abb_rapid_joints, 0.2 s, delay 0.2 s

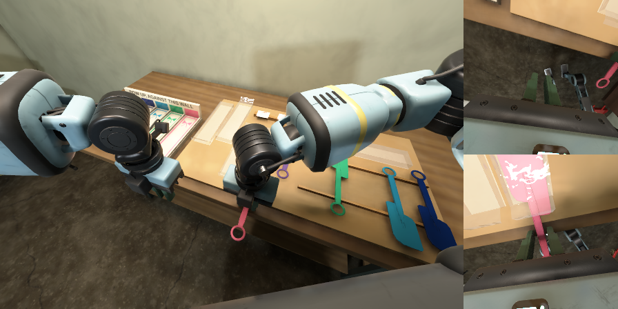R joints 133 26 -109 120 -91 73 -58, 405 -79 22, 2 -1 -100, -48 -88 0, 26. L joints 136 34 -104 118 98 -79 54, 431 116 78, -1 0 -100, -48 -88 1, 14. Torso joints 324. Base. Head -8 49. Camera 217 -11 442, 65 -9 -75, -14 -99 0
T_ROB_R: MoveAbsJ [132.5,25.9,-109.2,120.5,-90.7,73.3,-57.8], vmax, fine, tool0;
T_ROB_R: g_MoveTo 26.2;
T_ROB_L: MoveAbsJ [136.1,33.9,-103.7,118.4,97.6,-79.4,54.0], vmax, fine, tool0;
T_ROB_L: g_MoveTo 14.4;
Set_torso [324.4];
Set_base [0.0,0.0,0.0];
Set_head [-8.1,48.9];

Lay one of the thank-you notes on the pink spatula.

T_ROB_R: MoveAbsJ [133.6,26.2,-108.1,120.9,-89.3,74.3,-58.0], vmax, fine, tool0;
T_ROB_R: g_MoveTo 26.9;
T_ROB_L: MoveAbsJ [136.2,33.9,-103.6,118.4,97.6,-79.4,54.0], vmax, fine, tool0;
Set_base [0.2,0.1,0.0];
